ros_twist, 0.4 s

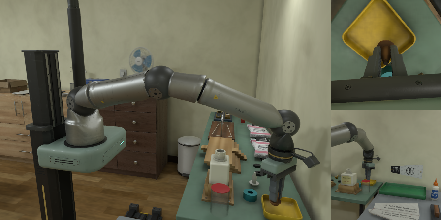R 734 -109 53, 0 0 -100, -64 -77 0, 14. Camera 577 -810 466, -24 94 -23, 97 25 0

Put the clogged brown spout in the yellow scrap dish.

twist: {linear: {x: -0.001, y: -0.001, z: -0.048}, angular: {x: 0.00, y: 0.00, z: 0.00}}
gripper: {position: 0.000}
